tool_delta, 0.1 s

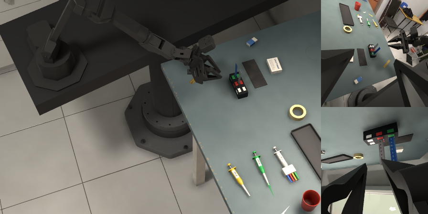R 122 1507 1079, 80 61 1, -12 15 98, 25. L 322 1341 1332, -25 49 -83, -95 -27 13, 66. Camera 1630, -4 85 53, 100 5 0

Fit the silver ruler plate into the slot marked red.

R500500498501500500500 L500500500500500500500
